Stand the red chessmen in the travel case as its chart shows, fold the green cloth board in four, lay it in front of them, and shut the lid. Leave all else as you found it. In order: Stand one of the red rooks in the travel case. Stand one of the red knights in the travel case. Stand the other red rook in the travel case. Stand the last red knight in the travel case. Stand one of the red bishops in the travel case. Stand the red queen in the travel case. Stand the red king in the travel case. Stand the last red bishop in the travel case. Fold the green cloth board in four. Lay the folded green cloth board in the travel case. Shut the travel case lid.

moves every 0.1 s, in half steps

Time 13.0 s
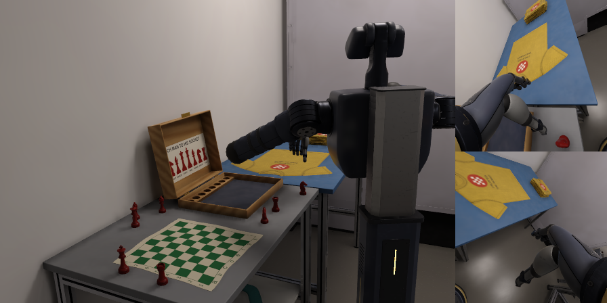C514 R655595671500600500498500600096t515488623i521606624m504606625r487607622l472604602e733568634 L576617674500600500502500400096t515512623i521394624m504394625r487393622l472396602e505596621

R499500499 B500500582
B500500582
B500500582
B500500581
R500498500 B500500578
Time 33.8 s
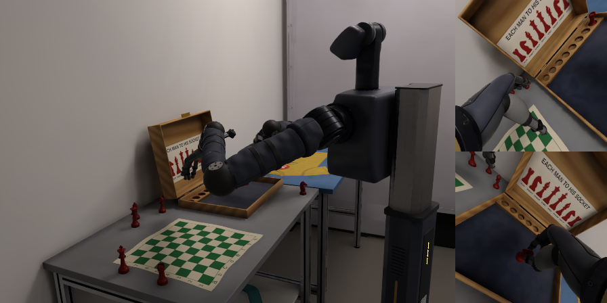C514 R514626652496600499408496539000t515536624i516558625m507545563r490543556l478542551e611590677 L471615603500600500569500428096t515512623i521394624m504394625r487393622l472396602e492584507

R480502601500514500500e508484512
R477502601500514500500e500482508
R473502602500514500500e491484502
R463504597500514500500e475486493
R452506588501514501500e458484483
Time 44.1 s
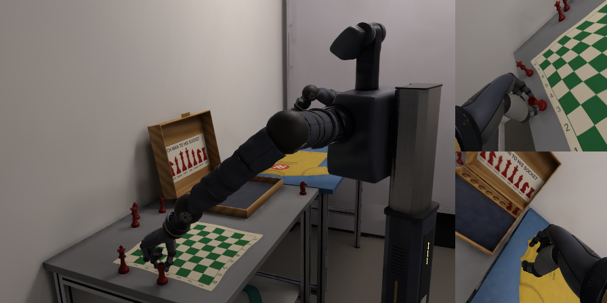C514 R565597695500600499410500544022t515521624i515573625m506543574r490540566l479539559e665570690 L449640493495600502589505454008t515469623i515437624m507457567r490460559l479460554e531544459

L500484500m500500497r500499498l500499498
L501464501
L502438509
L506420522m500499499r499499499l500499499
L509438543
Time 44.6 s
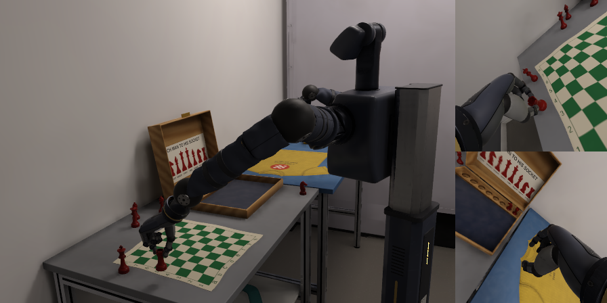C514 R565597695500600499410500544022t515521624i515573625m506543574r490540566l479539559e665570690 L449628495495600502589505454008t515469623i515437624m507456563r490459557l478459552e534536459

L513470566e480446529
Re501492501 L515494577e468456534
L516500575501500499500e472476525
L516502572e483508505
L517502570501500499500e491536490
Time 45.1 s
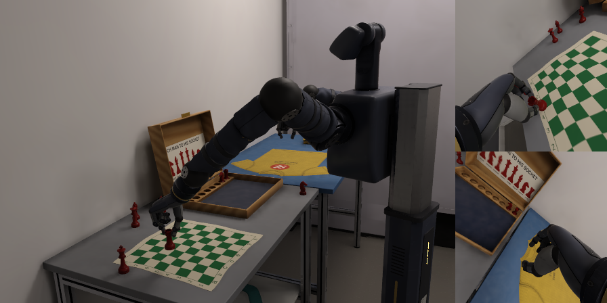C514 R565598695500600499410500544022t515521624i515573625m506543574r490540566l479539559e665569690 L453624514496600502588505454008t515469623i515437624m507456563r490458556l478458551e528528465

L518502583
L520502597
L519500606
L522500606
L524502605
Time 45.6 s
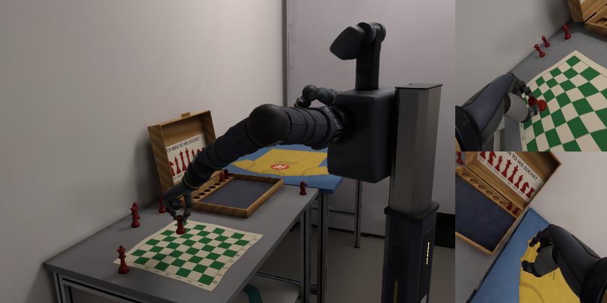C514 R565597695500600499410500544022t515521624i515573625m506543574r490540566l479539559e665569690 L458624537496600502588505454008t515469623i515437624m507456563r490458556l478458551e520542465

L522502606
L522502606
L522502606
L522502606
L524502605
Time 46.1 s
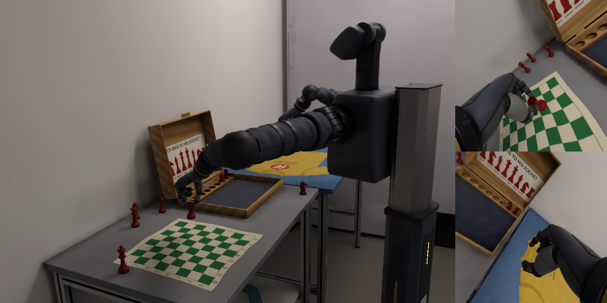C514 R565597695500600499410500544022t515521624i515573625m506543574r490540566l479539559e665569690 L464625569496600503589505454008t515469623i515437624m507456563r490458556l478458551e503559479

L524502605
L521502605
L521502605e457550600
L522502606e464546604
L522502606500500500500e473542607
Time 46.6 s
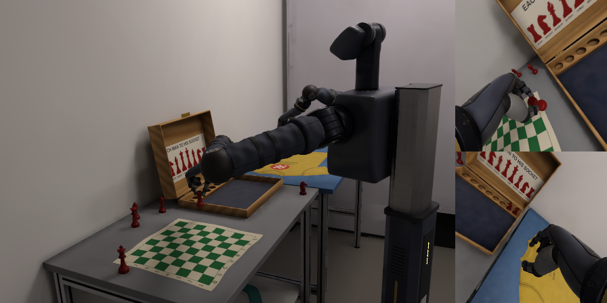C514 R565597695500600499410500544022t515521624i515573625m506543574r490540566l479539559e665569690 L469625595496600502589504454008t515469623i515437624m507456563r490458556l478458551e490575504

L519502606
L505504605
L486506601
L458508585
L437510567
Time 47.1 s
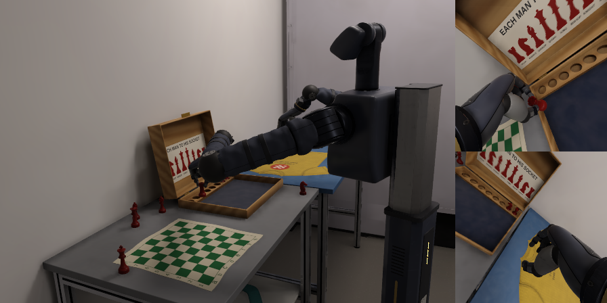C514 R565598695500600499410500544022t515521624i515573625m506543574r490540566l479539559e665569690 L468627626497600502589504454008t515469623i515437624m507456563r490458556l478458551e487583532

L435518544
L446524529
L467528514e502502514
L486526502
L496516498
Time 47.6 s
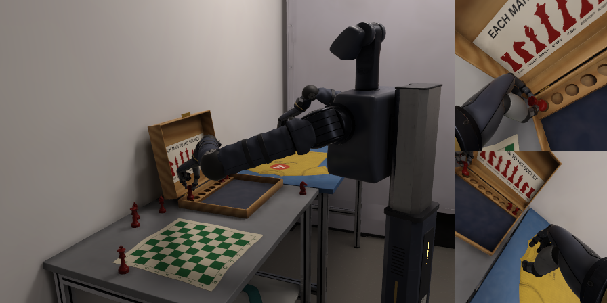C514 R565597695500600499410500544022t515521624i515573625m506543574r490540566l479539559e665569690 L456633633497600502589504454008t515469623i515437624m507456563r490458556l478458551e488584540

hold
hold
hold
L500504500
L500508500
L500512500
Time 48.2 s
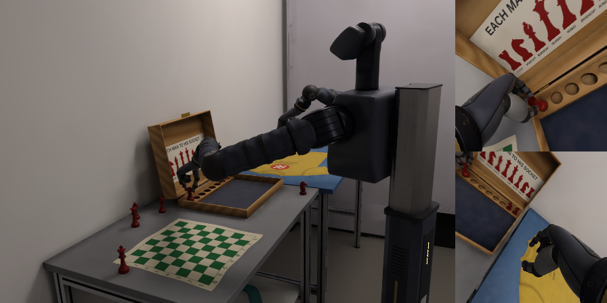C514 R565597695500600499410500544022t515521624i515573625m506543574r490540566l479539559e665569690 L456635633496600502589504454008t515469623i515437624m507456563r490458556l478458551e488585540

L500514500t502485496m500499500r500499499
hold
hold
hold
hold
L500506500
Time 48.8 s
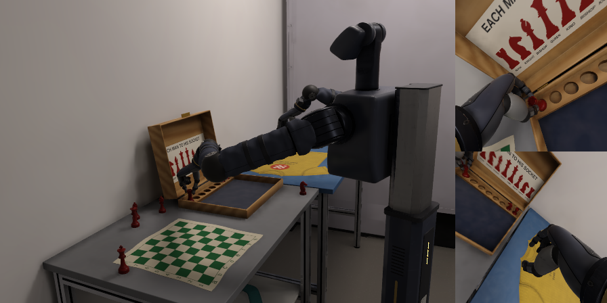C514 R565597695500600499410500544022t515521624i515573625m506543574r490540566l479539559e665569690 L456637633496600502589504454008t515469624i515437624m507455563r490457556l478458551e489585540

L500512500t502488497i502511497
L501510499t501496499i501504499
Lt500501500i500499500
Lt500502500i500498500
Lt500503500i500497500
